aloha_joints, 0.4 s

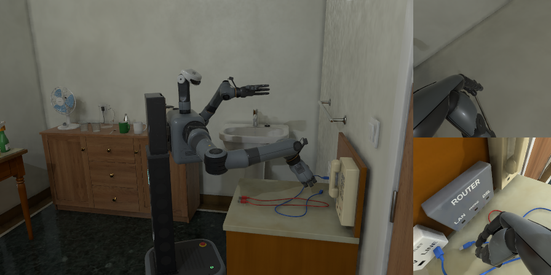R joints -7 83 10 101 -111 66 -61, 553 -447 76, 60 43 -67, 5 -86 -50, 0, tips 17 40 122, 24 53 124, 6 44 74, -13 40 66. L joints 39 62 5 129 -135 60 -48, 543 121 446, 58 -81 10, -81 -58 5, 96, tips 17 13 122, 29 -106 123, 6 -107 125, -18 -107 121. Torso joints 530. Base. Camera -222 -1670 661, 22 94 -26, 97 -23 -3
[0.673, 1.076, 0.096, 2.246, -2.353, 1.043, -0.846, 1.00, 0.017, 0.013, 0.122, 0.029, -0.106, 0.123, 0.006, -0.107, 0.125, -0.018, -0.107, 0.121, -0.117, 1.453, 0.176, 1.765, -1.945, 1.146, -1.057, 0.00, 0.017, 0.040, 0.122, 0.024, 0.053, 0.124, 0.006, 0.044, 0.074, -0.013, 0.040, 0.066, 0.530, 0.000, 0.000, 0.000]

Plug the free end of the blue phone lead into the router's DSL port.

[0.672, 1.076, 0.096, 2.246, -2.353, 1.042, -0.847, 1.00, 0.017, 0.013, 0.122, 0.029, -0.106, 0.124, 0.006, -0.107, 0.125, -0.018, -0.107, 0.121, 0.007, 1.491, -0.009, 1.758, -2.166, 1.069, -1.155, 0.00, 0.017, 0.036, 0.123, 0.024, 0.056, 0.125, 0.006, 0.044, 0.075, -0.013, 0.040, 0.067, 0.530, 0.000, 0.000, 0.000]
